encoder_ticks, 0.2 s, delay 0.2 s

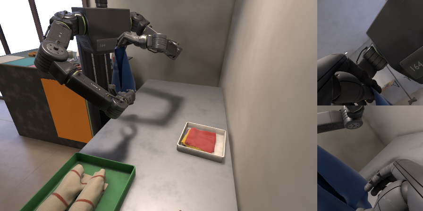R joints 72 38 -114 74 -10 80 138, 363 -105 1013, -95 27 -17, 28 96 -4, 28, tips 13 20 104, 17 60 105, 3 62 105, -10 61 102, -23 63 92. L joints 58 21 -61 103 147 -77 -64, 284 -58 1222, -68 -42 -61, 46 41 -79, 0, tips 11 -41 104, 20 -43 106, 1 -41 106, -10 -38 102, -23 -39 92. Torso joints 851. Base. Camera 1053 -570 1383, -61 63 -48, 71 70 3
2863,2476,747,2892,1929,2959,3623,28,13,20,104,17,60,105,3,62,105,-10,61,102,-23,63,92,2706,2286,1350,3216,3720,1176,1316,0,11,-41,104,20,-43,106,1,-41,106,-10,-38,102,-23,-39,92,851,0,0,2048

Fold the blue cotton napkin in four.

2868,2490,735,2950,1903,2951,3619,30,13,18,105,17,60,105,3,61,105,-10,61,102,-23,62,92,2706,2286,1350,3216,3720,1176,1316,0,16,-65,92,16,-27,99,5,-31,101,-10,-39,102,-23,-39,92,851,0,0,2048
